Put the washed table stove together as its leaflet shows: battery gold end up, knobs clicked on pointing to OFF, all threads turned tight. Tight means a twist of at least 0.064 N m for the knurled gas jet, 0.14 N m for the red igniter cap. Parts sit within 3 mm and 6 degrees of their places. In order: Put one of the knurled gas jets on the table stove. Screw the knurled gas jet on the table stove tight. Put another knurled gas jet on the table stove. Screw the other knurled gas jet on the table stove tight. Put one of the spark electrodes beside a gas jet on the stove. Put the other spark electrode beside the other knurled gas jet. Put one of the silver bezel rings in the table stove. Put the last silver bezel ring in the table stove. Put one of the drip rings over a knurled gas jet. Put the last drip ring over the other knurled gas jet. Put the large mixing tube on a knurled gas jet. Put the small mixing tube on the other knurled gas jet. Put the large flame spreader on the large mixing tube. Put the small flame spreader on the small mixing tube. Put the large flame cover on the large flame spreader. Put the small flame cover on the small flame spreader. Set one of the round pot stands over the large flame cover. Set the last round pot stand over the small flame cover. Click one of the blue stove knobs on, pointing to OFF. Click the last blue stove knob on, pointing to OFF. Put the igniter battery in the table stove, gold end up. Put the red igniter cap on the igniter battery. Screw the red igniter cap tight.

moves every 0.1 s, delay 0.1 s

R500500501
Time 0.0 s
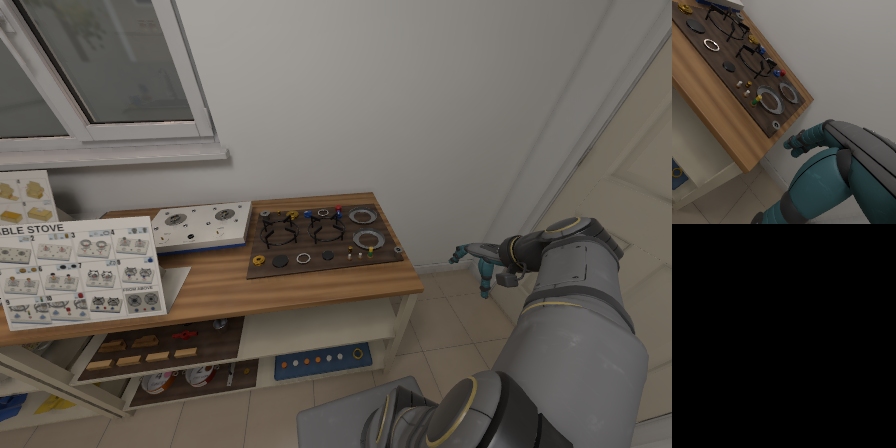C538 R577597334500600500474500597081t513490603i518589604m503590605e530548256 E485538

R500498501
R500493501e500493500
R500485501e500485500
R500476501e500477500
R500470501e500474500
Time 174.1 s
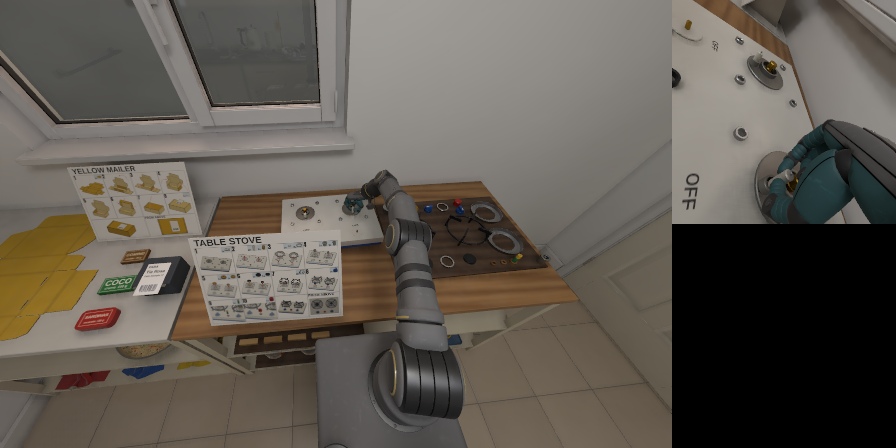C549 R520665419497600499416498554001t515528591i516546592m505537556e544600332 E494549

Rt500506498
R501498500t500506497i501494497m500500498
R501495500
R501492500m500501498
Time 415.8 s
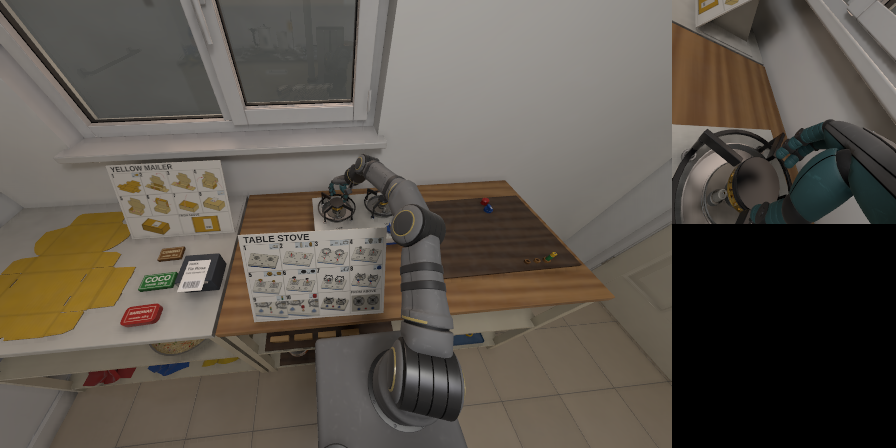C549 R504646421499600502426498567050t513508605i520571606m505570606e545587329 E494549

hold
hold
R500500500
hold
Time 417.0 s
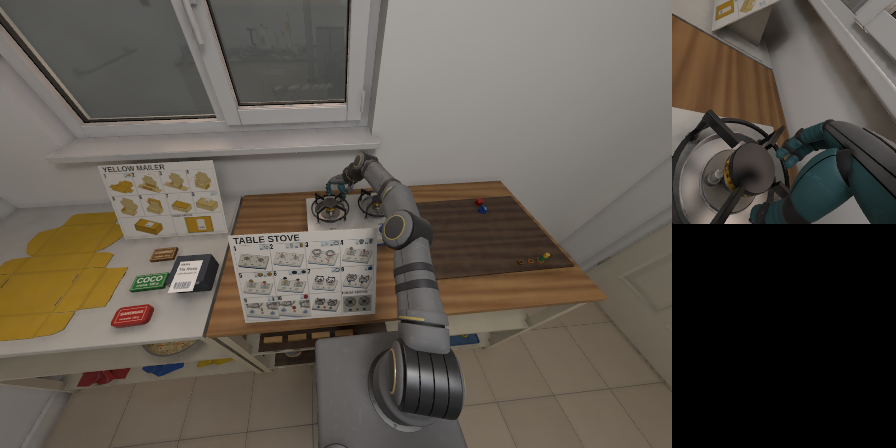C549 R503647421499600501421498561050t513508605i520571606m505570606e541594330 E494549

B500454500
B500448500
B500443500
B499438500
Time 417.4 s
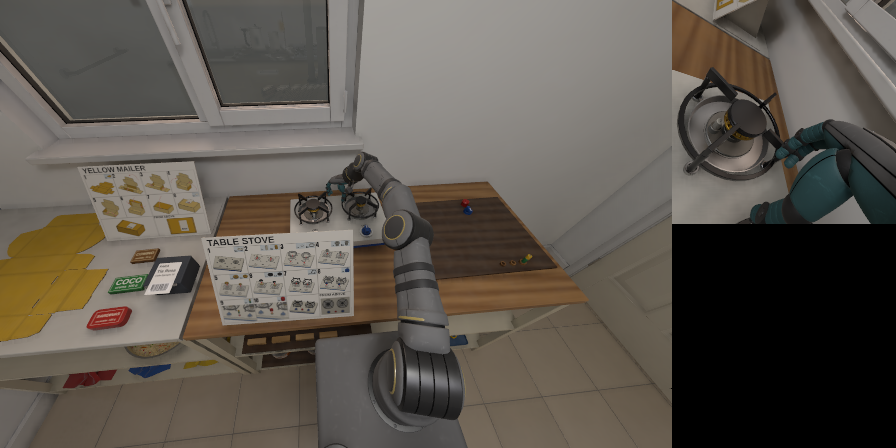C549 R503647421499600501421498561050t513508605i520571606m505570606e539594330 E494549

B499434500
B500430500
B500427500
B500424500
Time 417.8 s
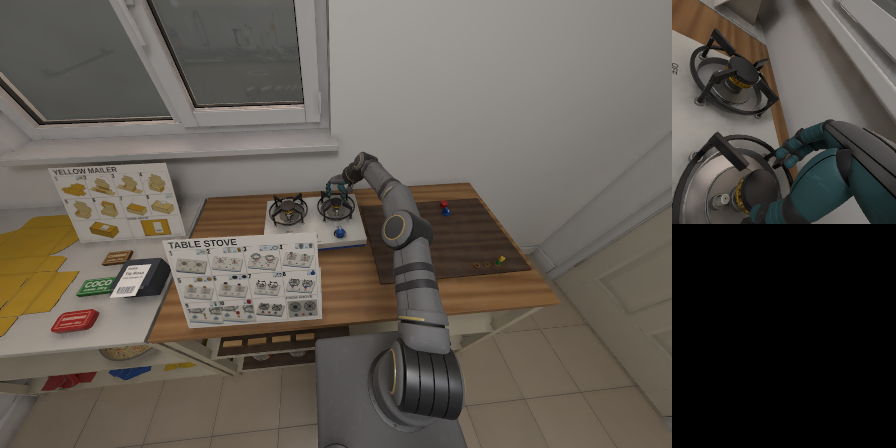C549 R503647421499600501421498561050t513508605i520571606m505570606e538594330 E494549

B500423499
B500421499
B500420500
B500420500
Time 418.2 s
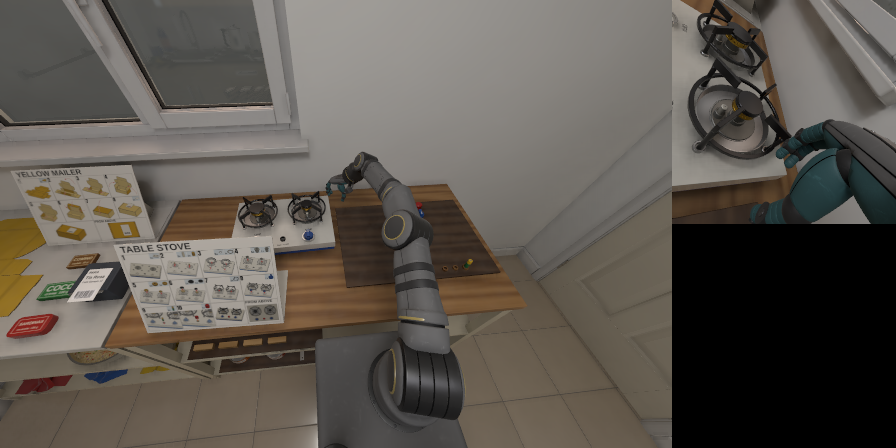C549 R503647421499600501421498561050t513508605i520571606m505570606e538594330 E494549

B500421500
B499422500
B499424500
B500426500
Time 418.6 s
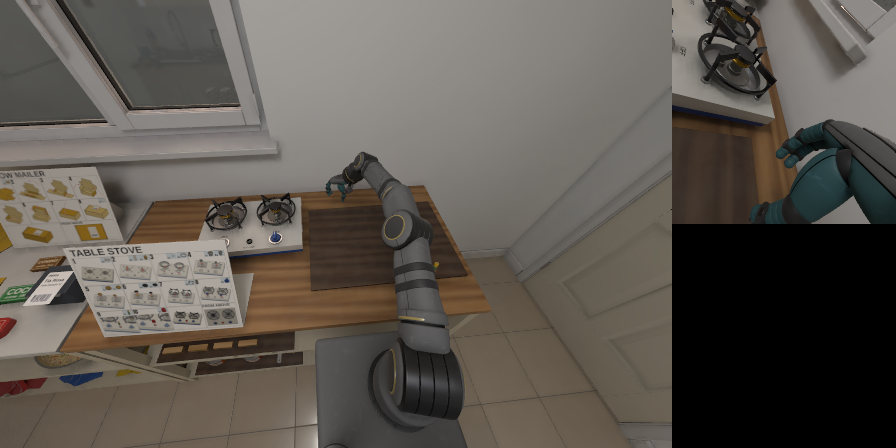C549 R503647421498600501421498561050t513508605i520571606m505570606e538594330 E494549

B500429500
B500433500
B500437500
B500442500
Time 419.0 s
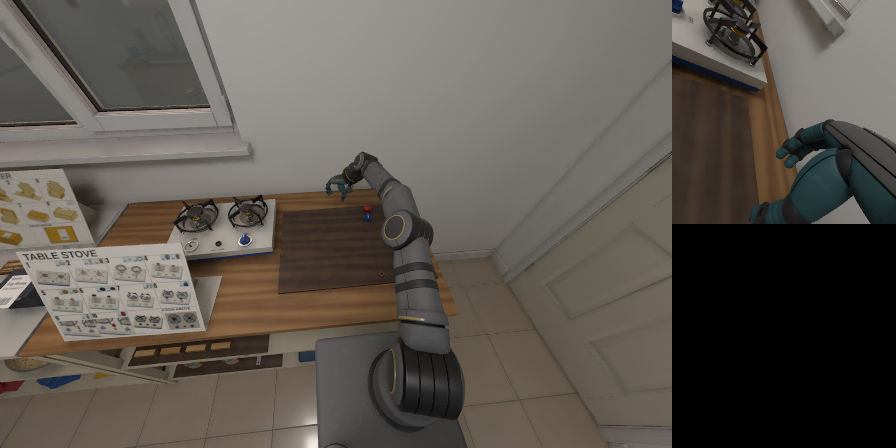C549 R502647421498600501421498561050t513508605i520571606m505570606e541594330 E494549

B500447500
B500453499
B500459500
B500465500
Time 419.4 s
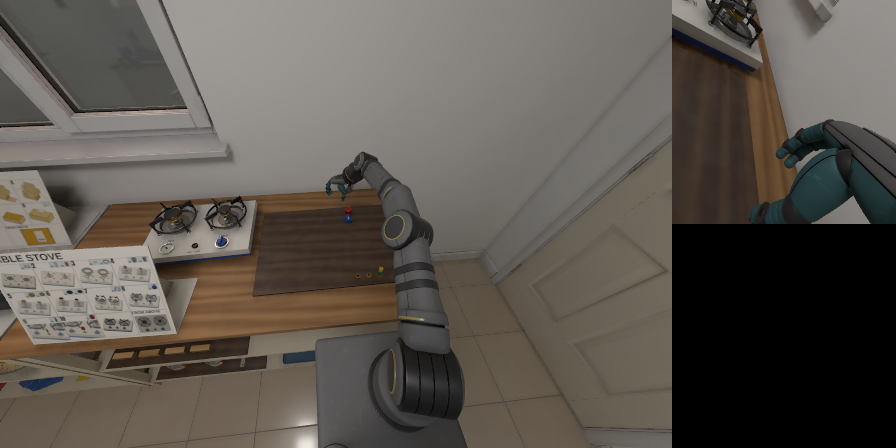C549 R502647421498600501421498561050t513508605i520571606m505570606e539594330 E494549

B500471500
B500478500
B500486500
B500493500
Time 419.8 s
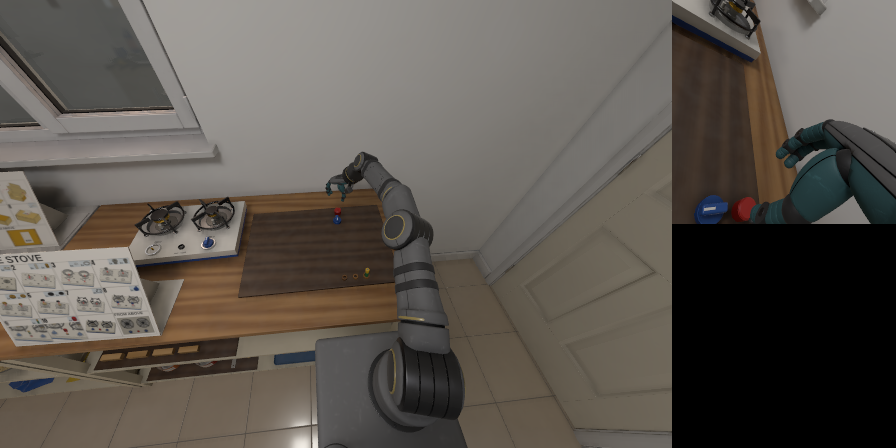C549 R502647421498600501421498561050t513508605i520571606m505570606e541594330 E494549

hold
hold
hold
hold
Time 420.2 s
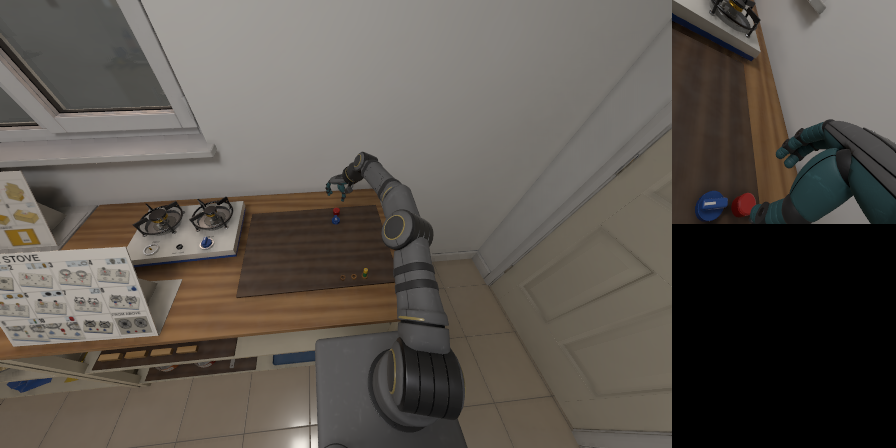C549 R503647421498600501421498561050t513508605i520571606m505570606e542594331 E494549

R501509499
R500520497
R500537496
R500549495
R501557496
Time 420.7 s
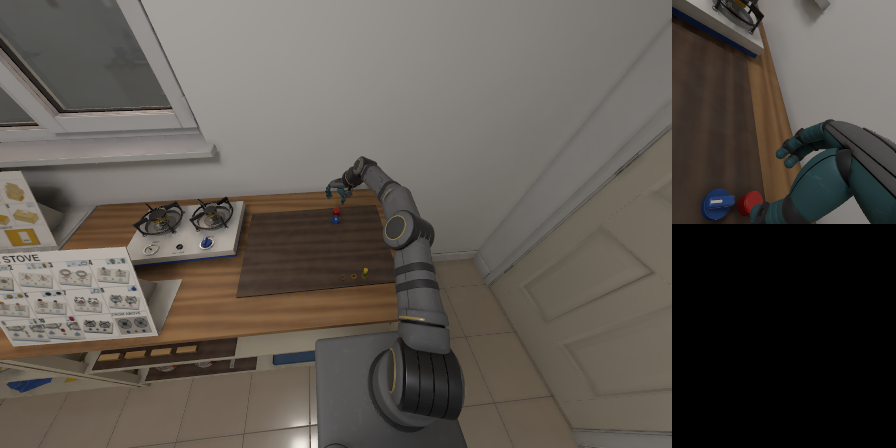C549 R502652421498600501421498561050t513508605i520571606m505570606e543595331 E494549

R500558497
R500550498
R500540499
R501528500
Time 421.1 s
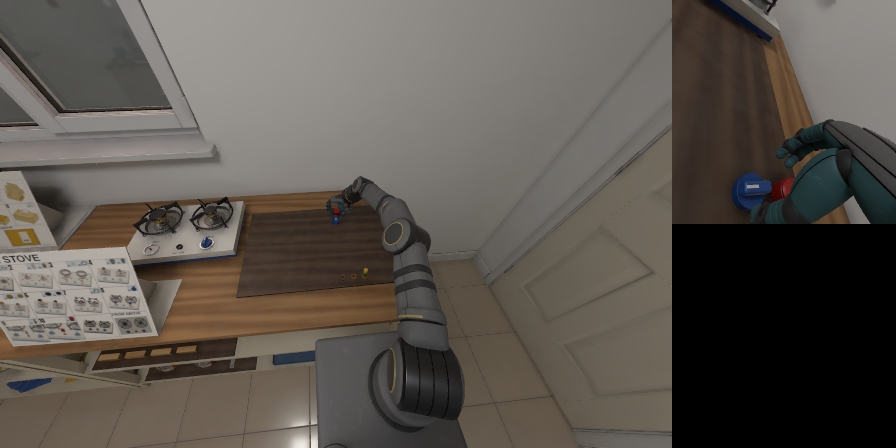C549 R502671419498600501421498561050t513508605i520571606m505570606e543603332 E494549

R501519500
R500510500
R500504500
hold
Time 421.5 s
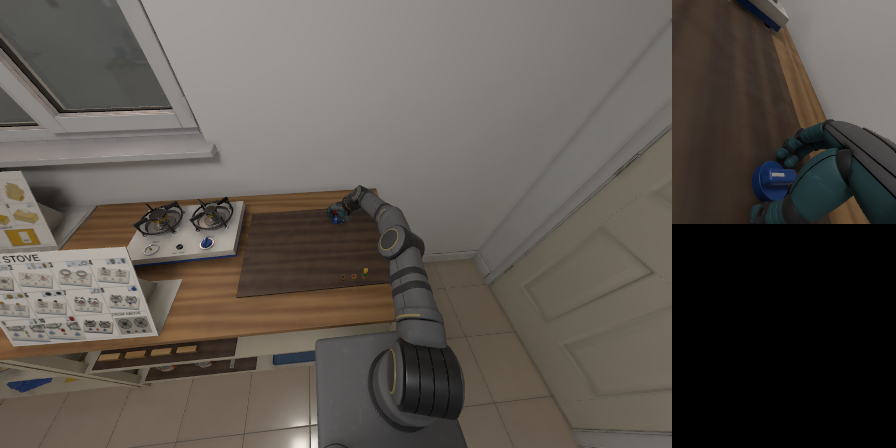C549 R503679419498600501421498561050t513508605i520571606m505570606e542609332 E494549

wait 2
Rt500505500i500496500m500495500
hold
Rt500505500m500494500
Rt500504500i500495500m500494500
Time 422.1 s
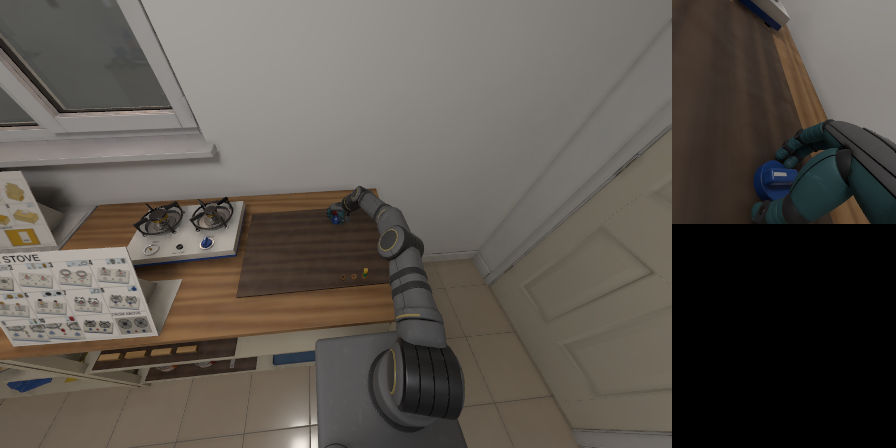C549 R502680419498600501421498561044t513511605i520568606m505567606e542609332 E494549

Rt500504500i500495500m500494500
Rt500504500i500495500m500494500
Rt500504500i500494500m500494500
Rt500499500i500493500m500499500
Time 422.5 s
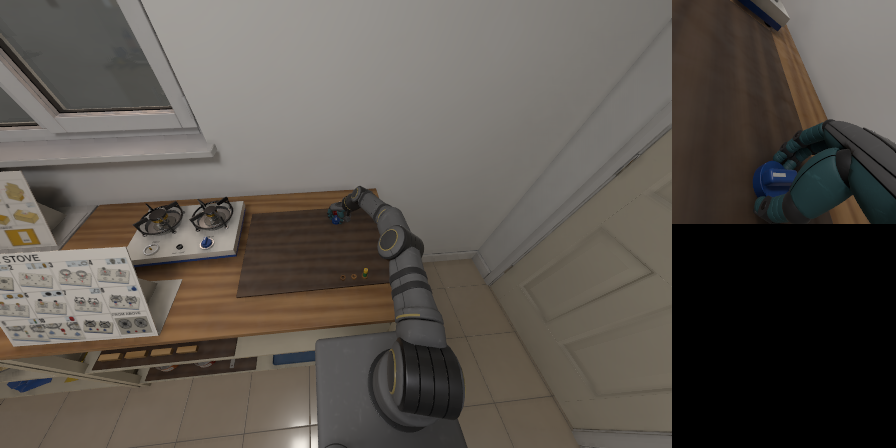C549 R502680419498600501421498561034t513515605i520563606m505561606e542609332 E494549

Ri500493499m500500499
Rt500503499i500498499m500497499
Rt501510498i499498499m500495498
Rt501515497i499497499m500493498
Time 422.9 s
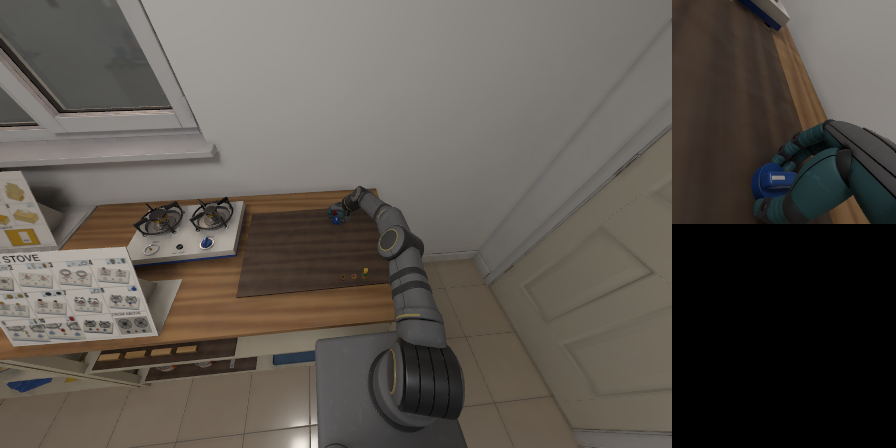C549 R502680419498600501421498561032t513514605i520558605m505559605e542609332 E494549

Rt501511499m500495499
Rt500511498i500495499m500494498
hold
hold
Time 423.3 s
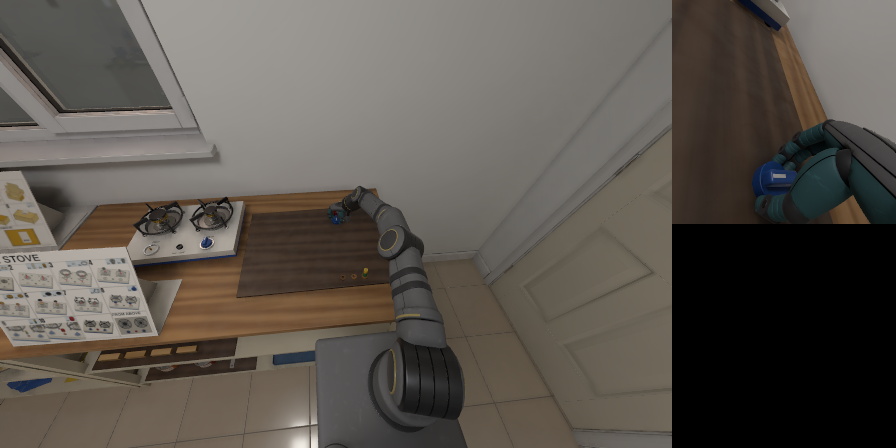C549 R502680419498600501421498561030t513516604i520559605m506558605e542609332 E494549

Ri499495499
hold
hold
R501488499
R501477499
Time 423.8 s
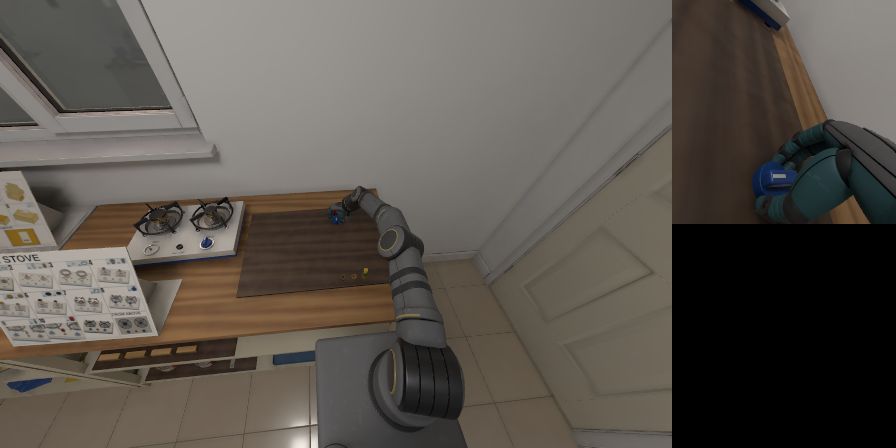C549 R502680419498600501421498561030t513516604i520558605m506558605e542609332 E494549

R506466497500504500500
R513465494500508500500
R521473489500515500500
R527486485500519500500t501512498
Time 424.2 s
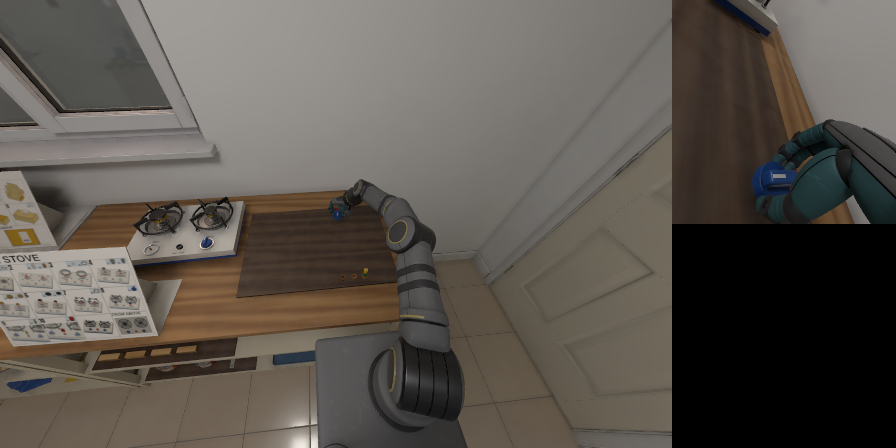C549 R505670418499600502424498565030t513516604i520558605m506558605e546600332 E494549

R529498484499522500500t502514498i499494499m499493498
R528506485499522500500t502515497i499493498m499492497
R525516487499519500500
R521525489500514500500
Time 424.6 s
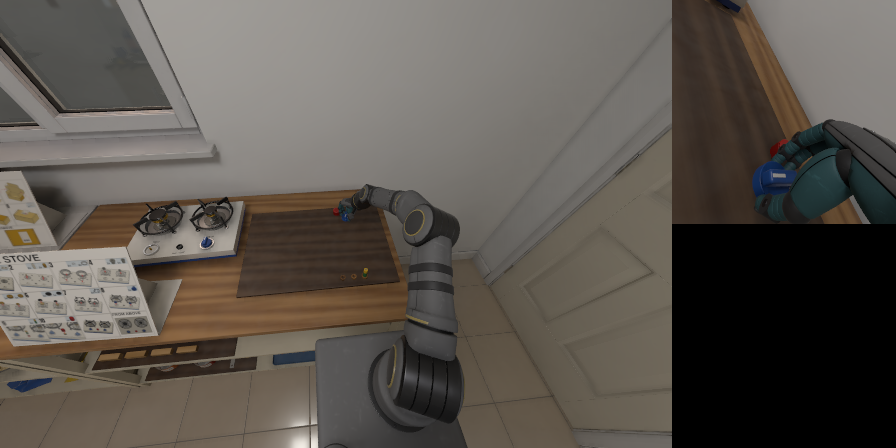C549 R514669413499600502443498582029t513517605i520558605m505558605e551586327 E494549

R514527493i499493499m500493498
R507524496
R502517499
R501512499
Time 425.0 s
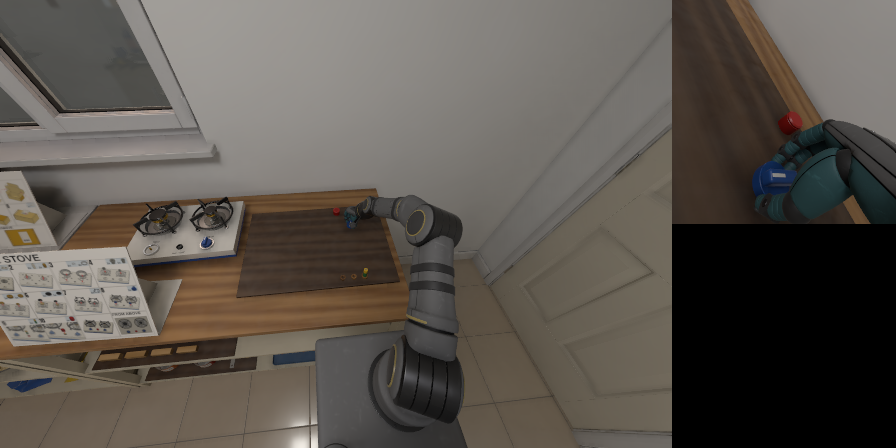C549 R518677411499600502450498587029t514517605i520558606m505558605e552586327 E494549

hold
R500502500
R500500500
hold
hold
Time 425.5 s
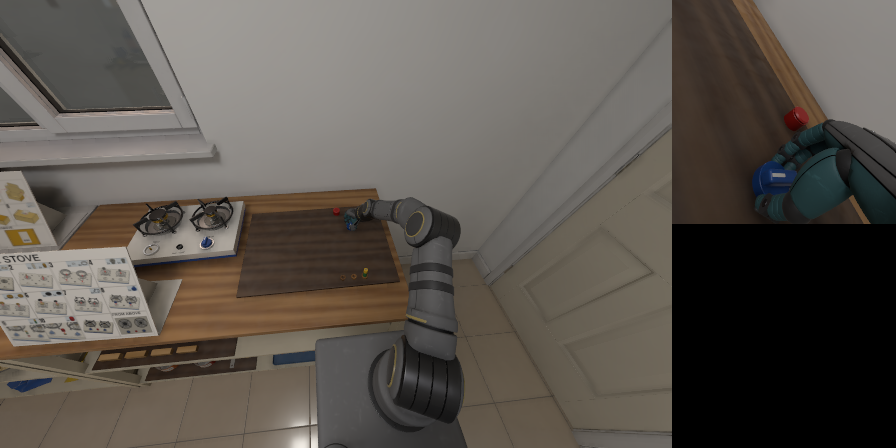C549 R518680411499600502450498587029t514517605i520558606m505558605e552588327 E494549

Rt500507499i499496499m500496499
Rt501500500i500499500m500499500
Rt500499500i500501500m500501500
Rt500499500i500502500m500502500
Rt500499500i500503500m500503500
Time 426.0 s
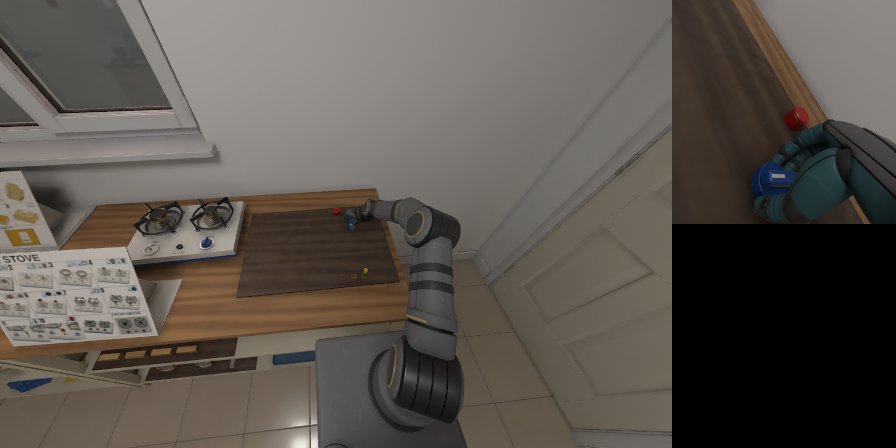C549 R518680411499600502450498587032t514515605i520559606m505558605e552588327 E494549

Rt500498500i500503500m500503500
Rt499494500i500508500m500508500
Rt499496500
hold
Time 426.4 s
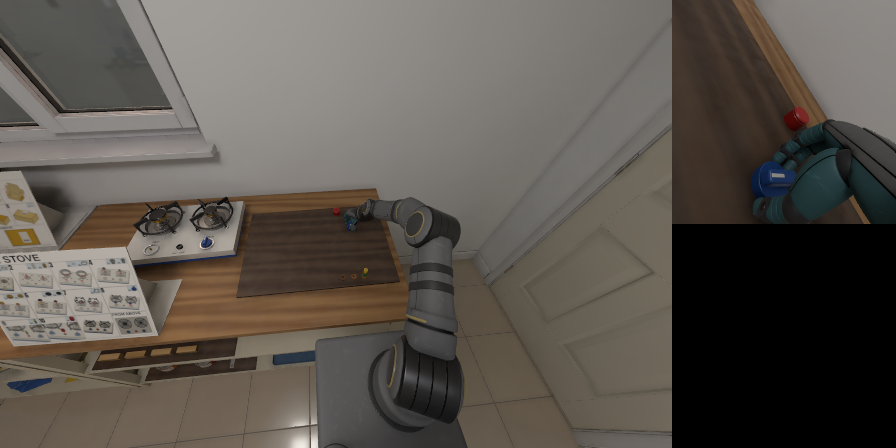C549 R518680411499600502450498587038t514513605i520563606m505563605e552588327 E494549

hold
R500494500
R500483500
R500475500500497500500t500506500i500495500m501495500
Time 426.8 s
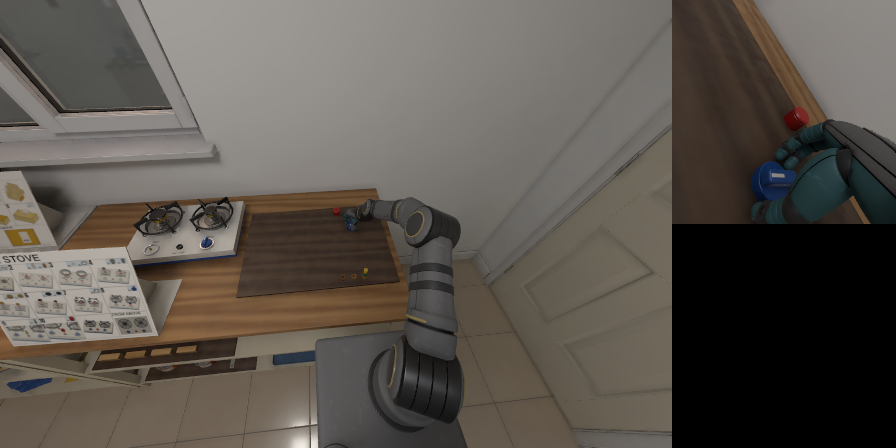C549 R518679411499600502450498587046t513510605i520568606m505568605e552587327 E494549

R501474501500490500500
R501478501500483500500t500506500i500495500m500495500
R502482502500479501500t500505500i500494500m500495500
R502484502500477501500t500504500m500495500
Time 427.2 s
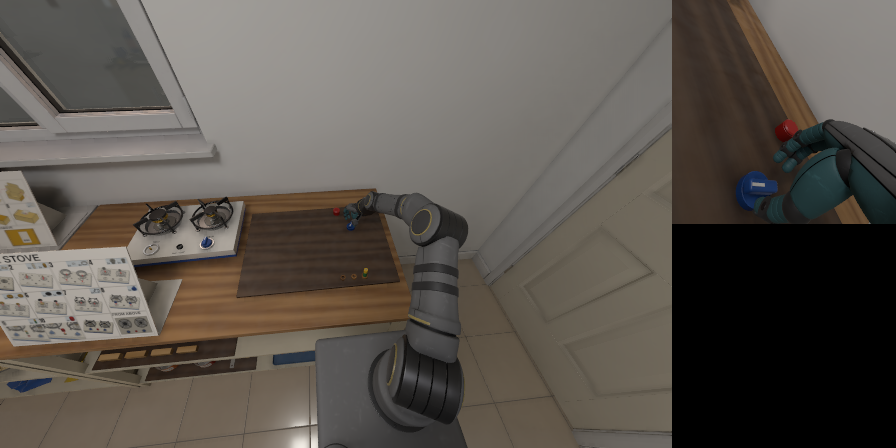C549 R518671411499600502443498582036t513515605i520564606m506563605e555585326 E494549

R502485502500477501500t500502499i499498499m500499499
R502486502500477501500t500507499i499496499m500496499
R501486502500477501500t500502500i500498500m500499500
R501486502500477501500t500506499i500496500m500496500
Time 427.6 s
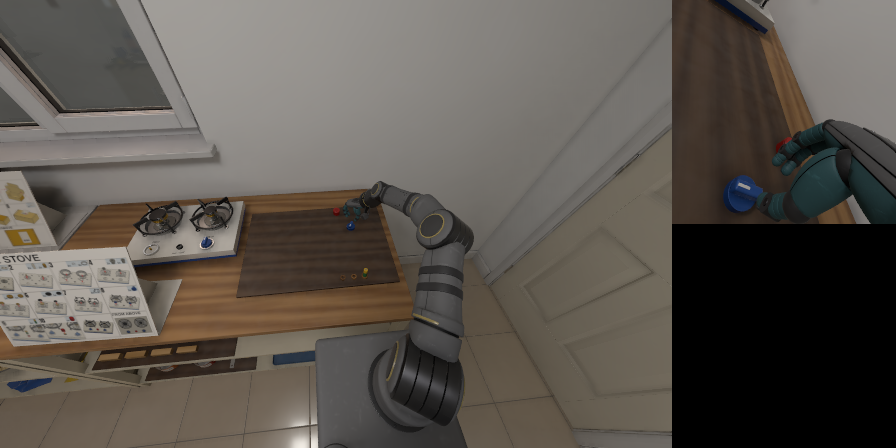C549 R519666412498600502423497564028t513519604i520559605m505560605e560590326 E494549

R501486502501478501500t500499500i500501500m500500501
R501488502500481500500i500501500m500501500
R501491501500486500500
R501495500500491500500
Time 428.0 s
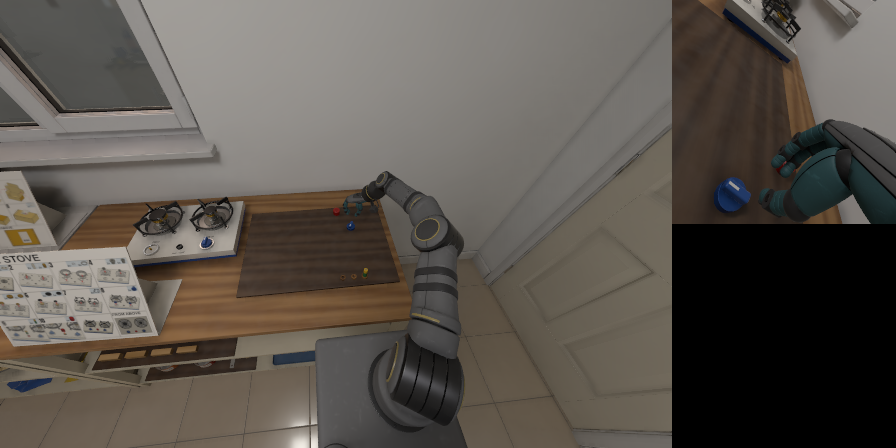C549 R519662412497600502409496542023t513522604i520558605m505558605e558597329 E494549

hold
R500499500
hold
hold
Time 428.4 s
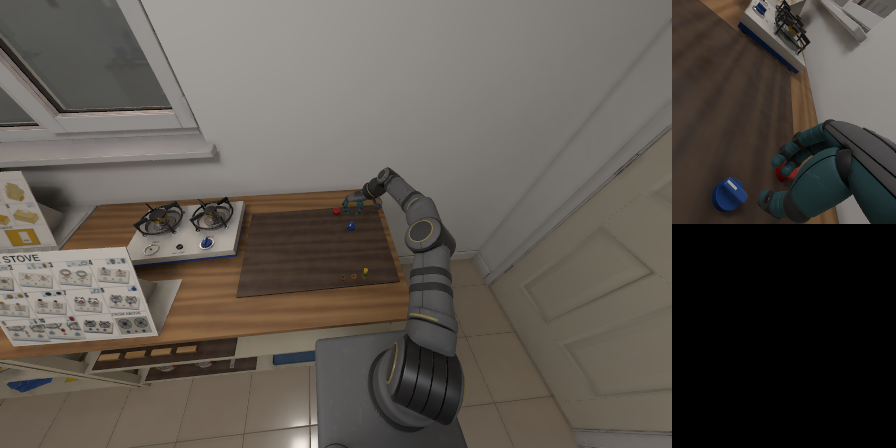C549 R519660412497600501406496534025t513521604i520558605m505559605e556599330 E494549

hold
R500511497
R499523494500501500500
R499535493
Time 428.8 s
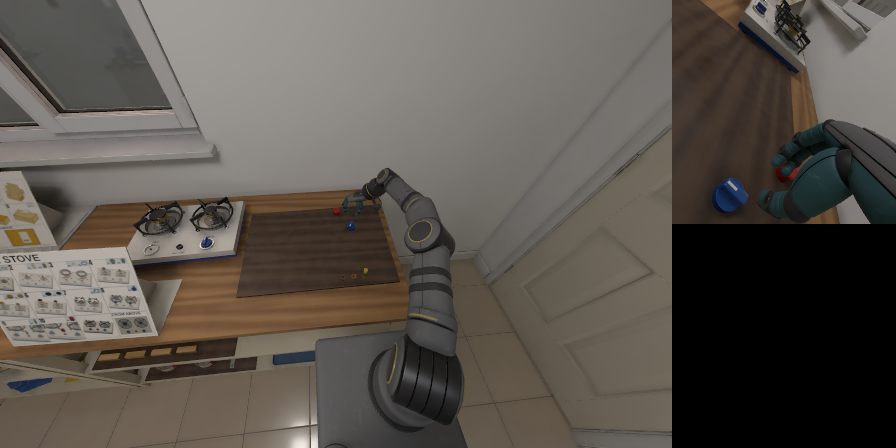C549 R519662412497600501406496535025t513521604i520558605m505559605e556599330 E494549

R499539495500502500500
R499534497500501500500
R500525498
R500513499
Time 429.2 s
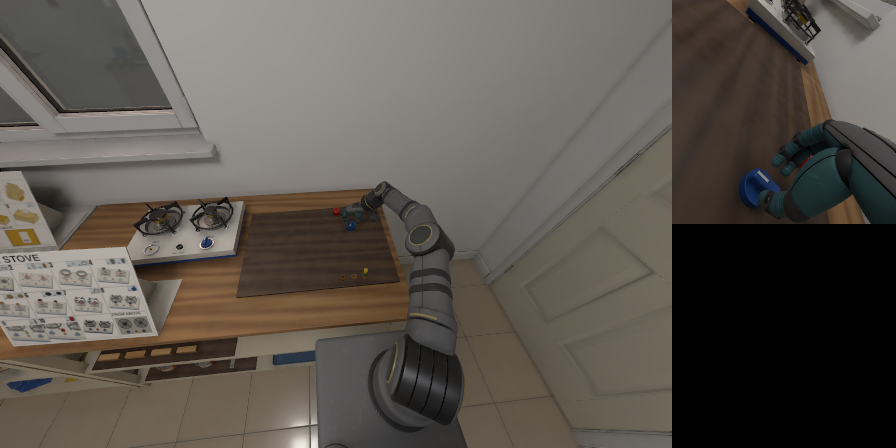C549 R518674410497600501407496536025t513521604i520558605m505559605e557604330 E494549

hold
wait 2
Rt500502500i500497500m500498500
Rt500504500i500495500m500495500
hold
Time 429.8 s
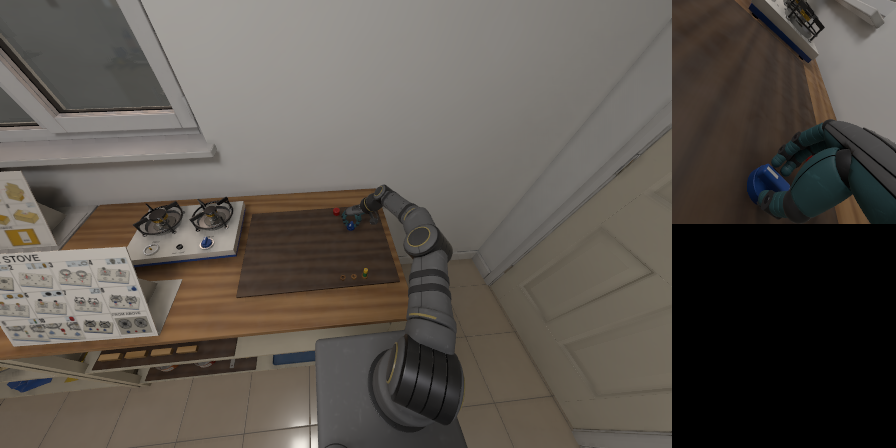C549 R518677410497600501407496536025t513521604i520558605m505559605e557606330 E494549

Rt500503500i500495500m500495500
Rt500503500i500495500m500495500
Ri500495500m500495500
Rt499503500i500495500m500495500
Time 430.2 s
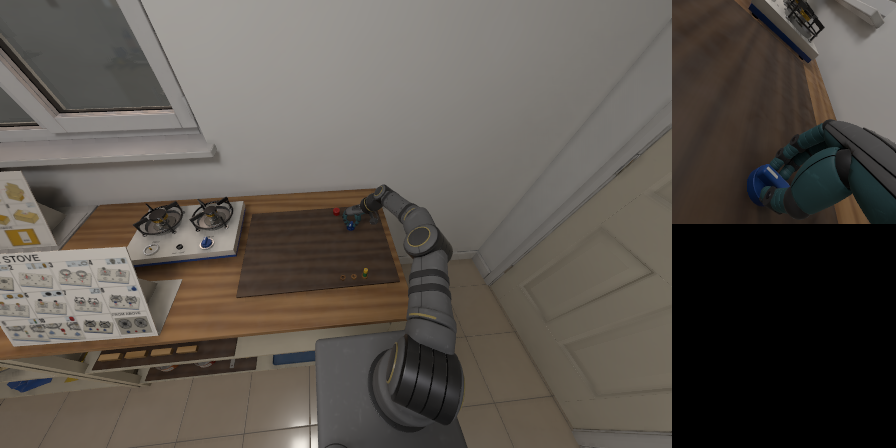C549 R518677410497600501407496536015t513525604i520552605m505553605e557606330 E494549

Rt499503500i500495500m500495500
Rt500499500i500494500m500495500
Rt501505499i499498499m500498499
Rt501512496i499496497m499496497
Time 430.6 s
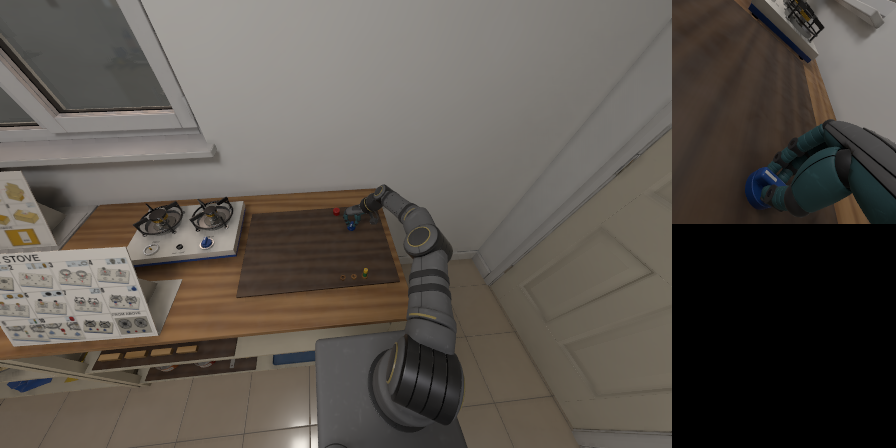C549 R518677410497600501407496536010t513526605i520547606m506548606e557606330 E494549

Rt502518494i498495497m499495496
hold
Ri498492497m500493497
hold
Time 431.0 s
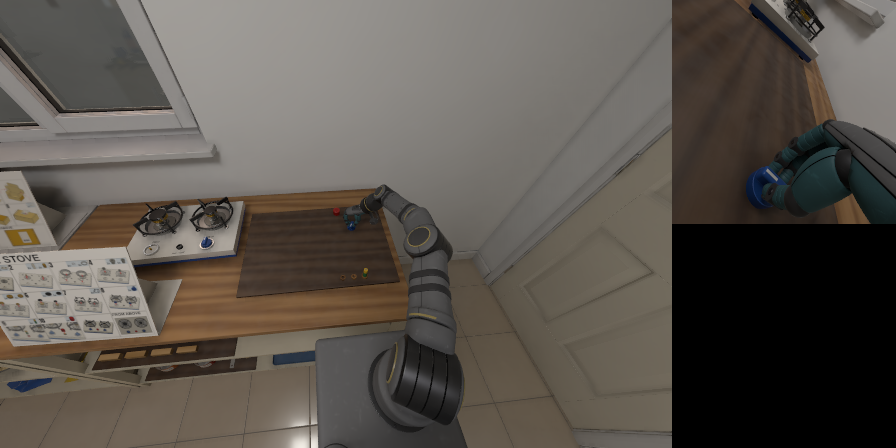C549 R518677410497600501407496536007t513528604i520548605m505548605e557606330 E494549

Ri499491497
hold
hold
R500488500
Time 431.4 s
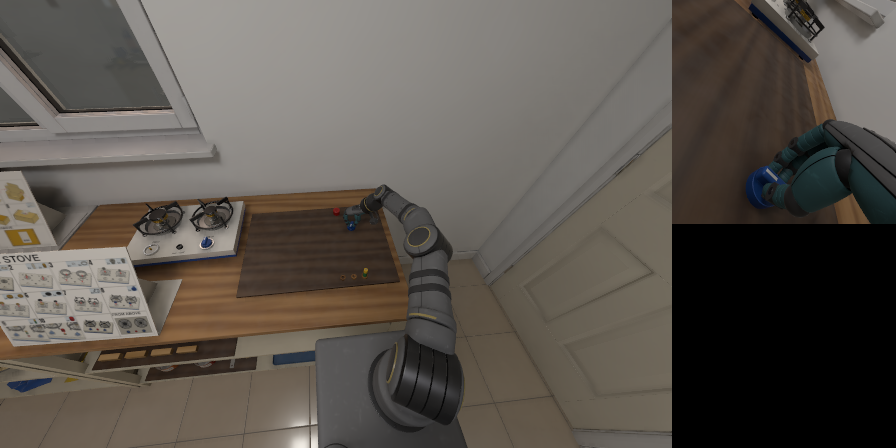C549 R518677410497600501407496536007t513528604i520547605m506548605e557606330 E494549

R500475500
R501455500
R501442500
R504433499
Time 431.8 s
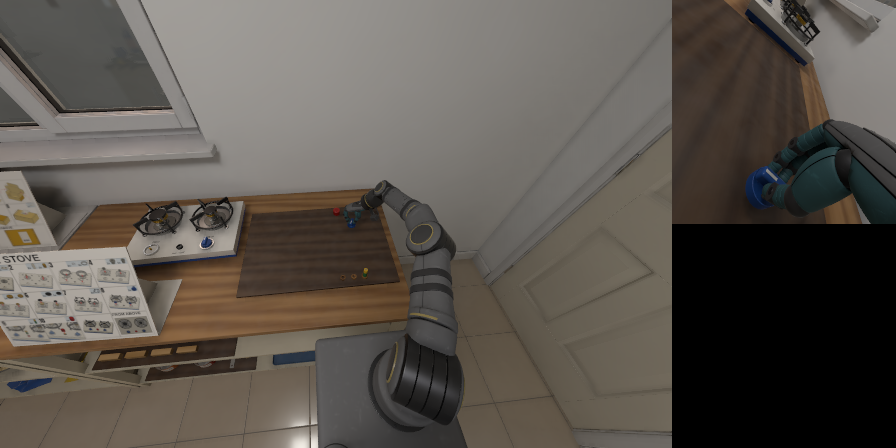C549 R518672410497600501407496536007t513528604i520547605m506548605e558601329 E494549

R507434498500501500500
R511449496500506500500
R513467495499513500500e514471485
R515482495499519500500e516473483
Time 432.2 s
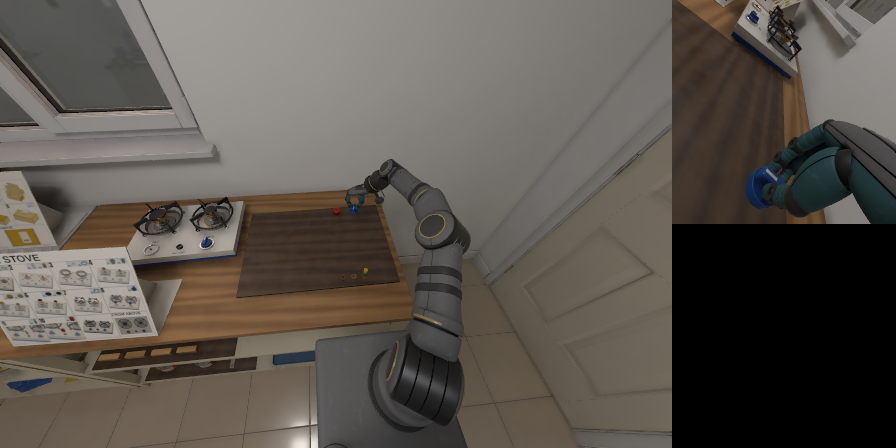C549 R520649410497600502407496537007t513528604i520547605m506548605e559589326 E494549

R515490495499522500500
R515494495499523500500
R516496495499524500500
R517497495499524500500
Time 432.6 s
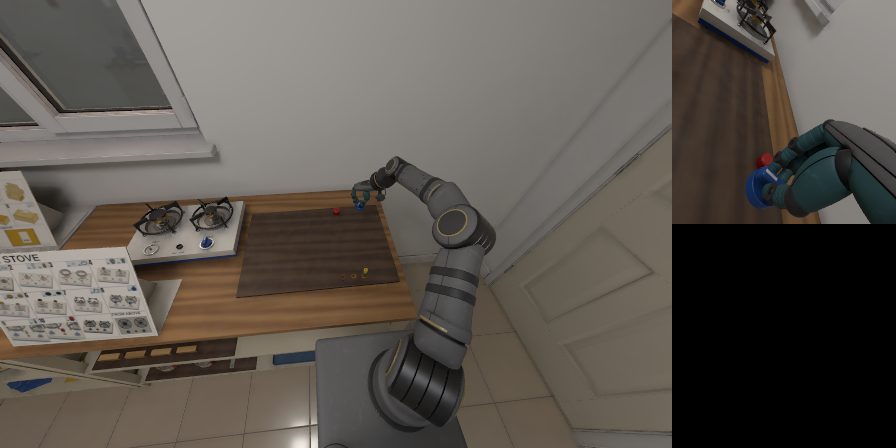C549 R525644409497600502417497555007t513528604i520547605m506548605e564580320 E494549

R519499494499524499500
R519499494499523499500
R519499494500523499500
R518499494500523500500
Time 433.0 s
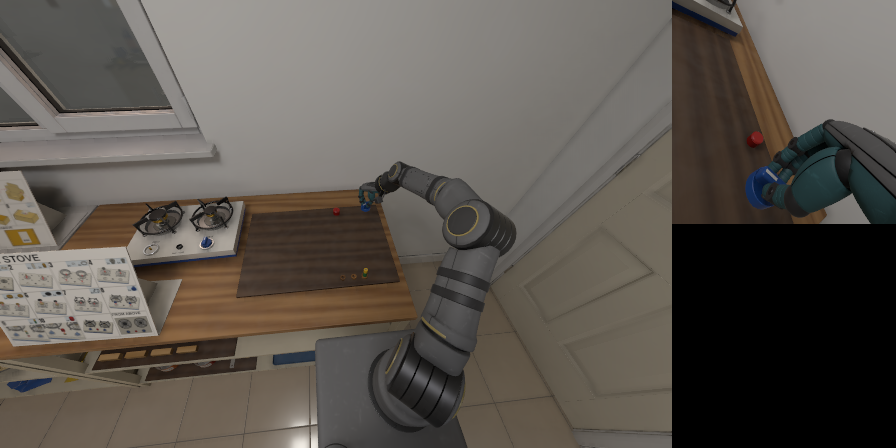C549 R531643407498600501438498579007t513528604i520547605m506548605e564571315 E494549

R519500494500523500500
R519500494499523500500
R519500494499523499500
R519499494499524499500
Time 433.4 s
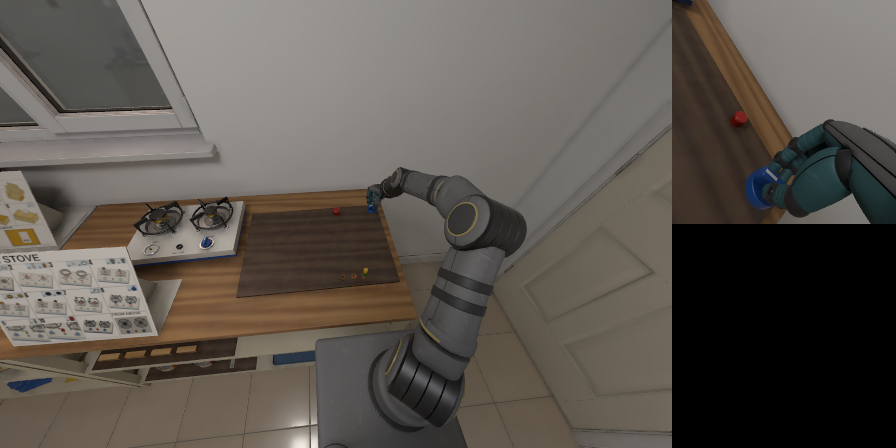C549 R538643405498600501462498592007t513528604i520547605m506548605e560564310 E494549

R519499494499524499500
R520499494499524499500
R519500494499523499500
R519499494500523499500
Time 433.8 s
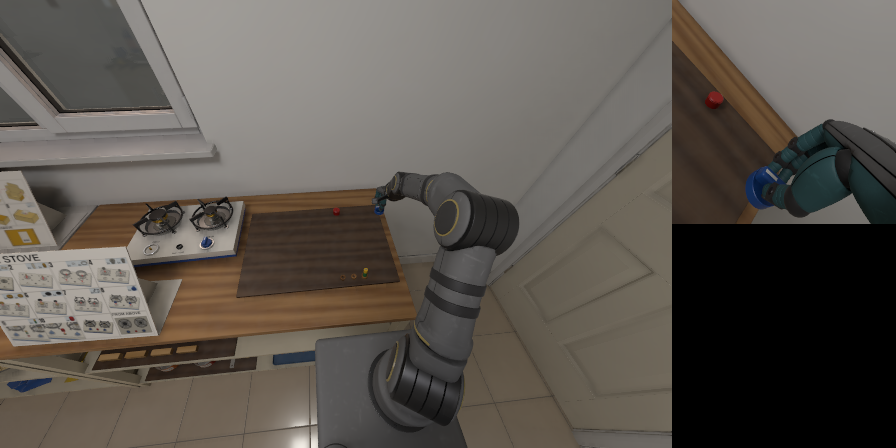C549 R544643402499600500489500599007t513528604i520547605m506548605e552559308 E494549

R519499494500523499500
R520499494500524499500
R520499494500524499500
R519500494500524499500
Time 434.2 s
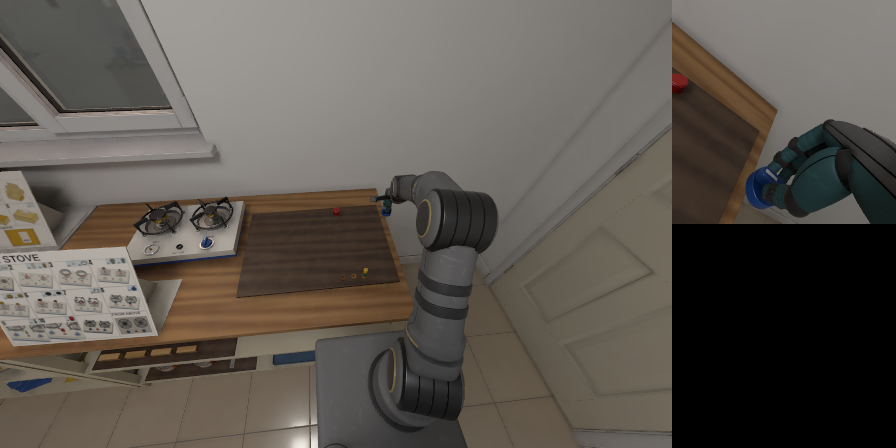C549 R550643401500600500513500599007t513528604i520547605m506548605e544557307 E494549

R519500494500523499500
R519500494500523499500
R520500494501524499500
R519499494501524499500
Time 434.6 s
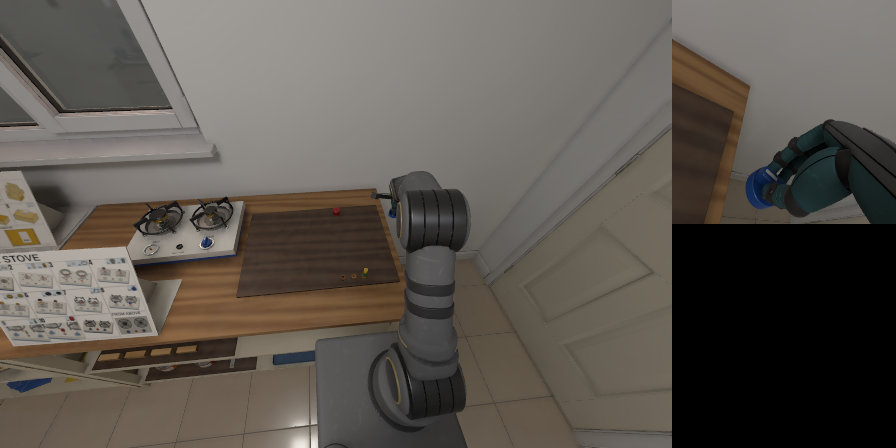C549 R557643398500600500543500591007t513528604i520547605m506548605e536557307 E494549

R519499494501524499500
R519499494500523499500
R520499494500523499500
R520500494500523499500
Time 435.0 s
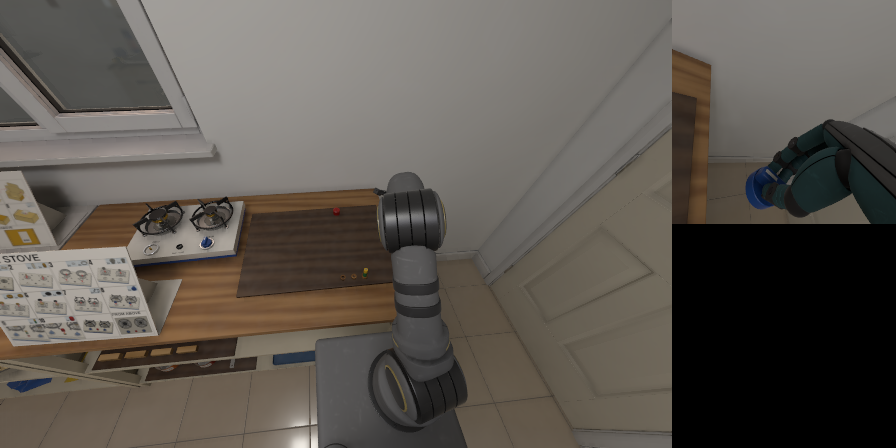C549 R564643396501600501566499575007t513528604i520547605m506548605e529559308 E494549

R519500495501524499500
R519500495501524499500
R519500495500524499500
R520500494500523499500
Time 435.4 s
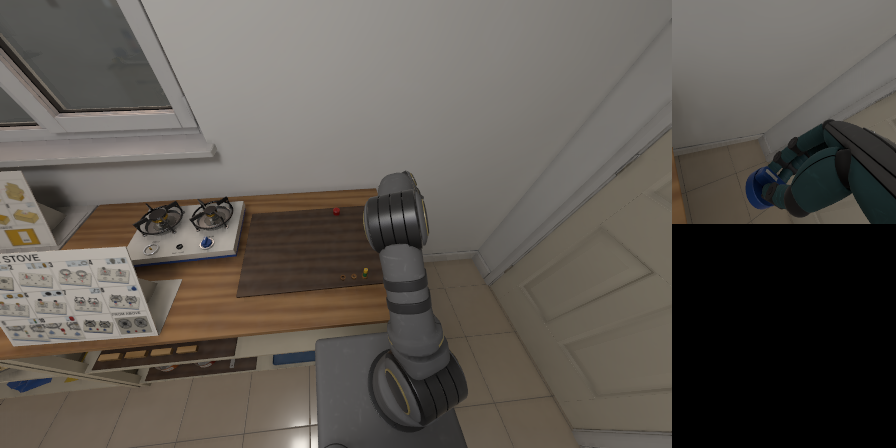C549 R569643394502600501582498557007t513528604i520547605m506548605e525562311 E494549

R519500494500523499500
R519500494500522499500
R517500494500521500500
R514500495500517500500
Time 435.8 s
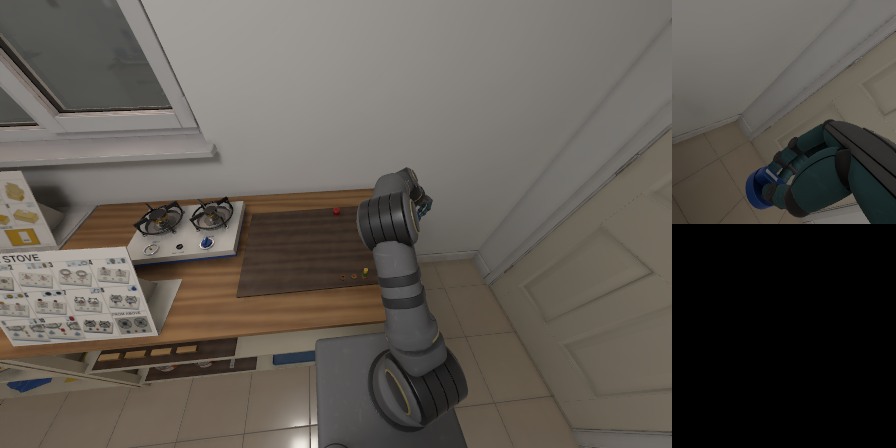C549 R577643392503600501596497529007t513528604i520547605m506548605e524566315 E494549

R510500497501512500500
hold
R503499500500503499500
hold
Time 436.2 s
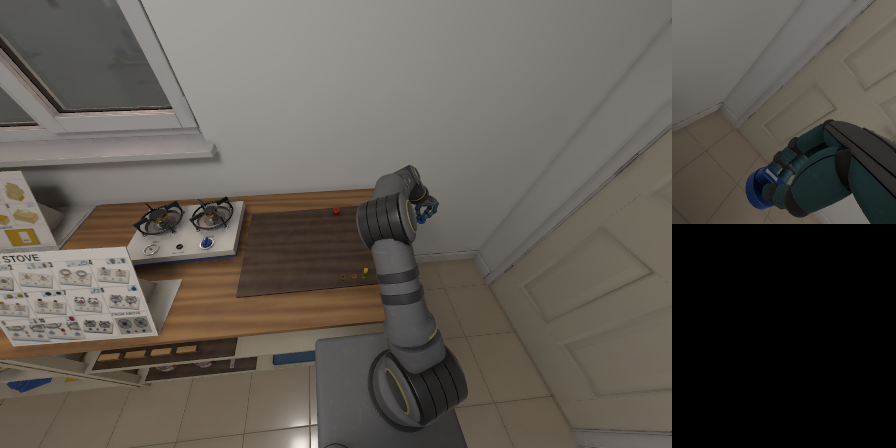C549 R580643391503600501599497513007t513528604i520547605m506548605e524569317 E494549

hold
hold
hold
B500502500
B500507500
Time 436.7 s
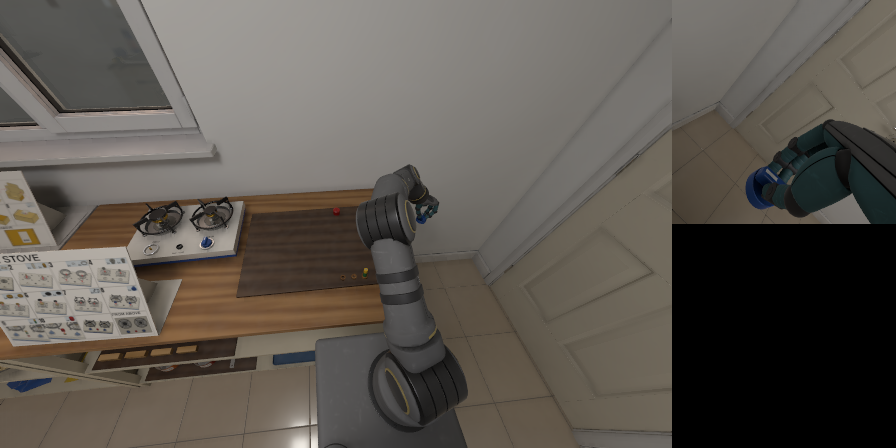C549 R581643391504600500599496512007t513528604i520547605m506548605e524570317 E494549

B500513500
B500518500
B500523500
B500529500
